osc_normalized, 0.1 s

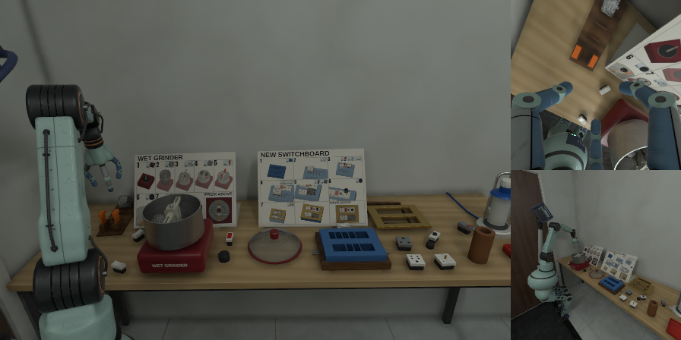R 432 240 238, 12 2 -99, 24 -97 1, 78, tips 0 -47 147, 41 24 147, -41 24 147. Base. Camera -480 -523 724, 89 21 -41, 20 -98 -5

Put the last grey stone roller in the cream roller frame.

[0.090, 0.115, -0.056, 0.011, -0.032, 0.004, -0.10, 0.000, 0.000, 0.000, 0.000, 0.000, 0.000, 0.000, 0.000, 0.000, 0.000, 0.000, 0.000]
